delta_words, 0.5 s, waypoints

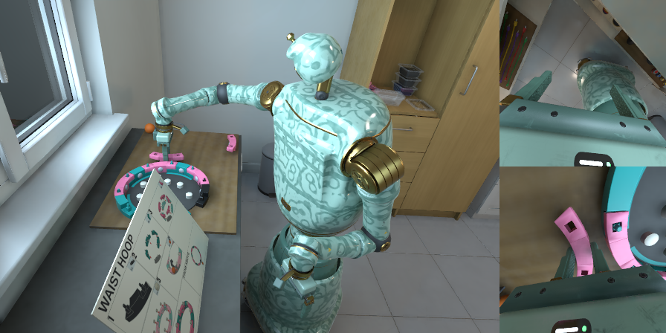R -290 705 1121, 0 100 -1, 5 -1 -100, 30. L 204 841 580, 0 100 0, -45 0 89, 110. Base. Camera 1533, 5 54 84, 100 -8 0

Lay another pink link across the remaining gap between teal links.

R left 1 up 70 near 22 cw 1 close 29 L right 0 B500500500
